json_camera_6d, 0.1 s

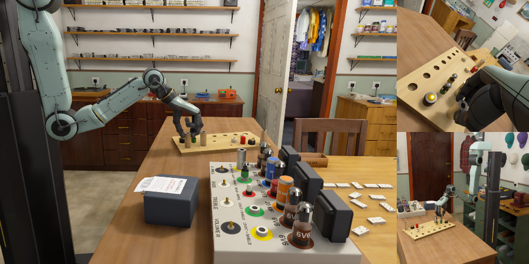R -43 6 1066, 4 95 30, 95 -13 29, 18, tips 19 36 148, 31 73 150, 8 74 149, -13 48 75. Base. Camera 388, 1 -96 -29
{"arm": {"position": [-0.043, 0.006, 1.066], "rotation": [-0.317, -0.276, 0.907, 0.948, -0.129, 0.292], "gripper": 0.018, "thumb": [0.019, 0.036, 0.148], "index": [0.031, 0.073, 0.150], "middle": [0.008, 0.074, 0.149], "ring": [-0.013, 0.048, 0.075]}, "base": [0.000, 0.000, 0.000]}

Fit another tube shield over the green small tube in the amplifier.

{"arm": {"position": [-0.043, 0.006, 1.066], "rotation": [-0.316, -0.275, 0.908, 0.948, -0.129, 0.291], "gripper": 0.003, "thumb": [0.020, 0.048, 0.145], "index": [0.030, 0.065, 0.148], "middle": [0.008, 0.068, 0.147], "ring": [-0.013, 0.049, 0.072]}, "base": [0.000, 0.000, 0.000]}
